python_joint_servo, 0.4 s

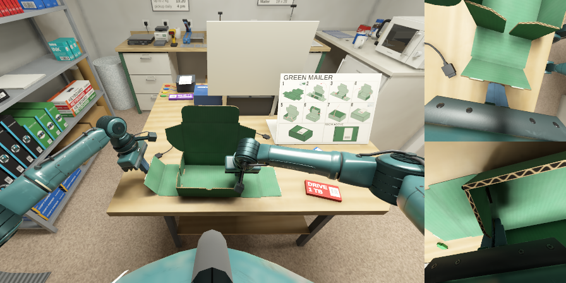R joints 65 27 -91 90 -134 70 -108, 522 -98 18, 37 0 -93, 1 100 0, 2. L joints 45 38 -47 81 69 -88 117, 508 231 45, -1 -26 -96, -100 2 0, 0. Torso joints 477. Base. Head 0 43. Camera 109 1 560, 73 0 -68, 0 -100 0
right.servo_j([1.133, 0.478, -1.589, 1.567, -2.330, 1.217, -1.893])
right.gripper.move(0.002)
left.servo_j([0.788, 0.669, -0.816, 1.408, 1.197, -1.528, 2.039])
left.gripper.move(0.000)
torso.move(0.477)
base.move(0.000, 0.000, 0.000)
head.move(0.000, 0.750)

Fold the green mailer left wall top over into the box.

right.servo_j([1.120, 0.463, -1.596, 1.528, -2.323, 1.196, -1.909])
right.gripper.move(0.000)
left.servo_j([0.750, 0.613, -0.822, 1.353, 1.191, -1.457, 2.016])
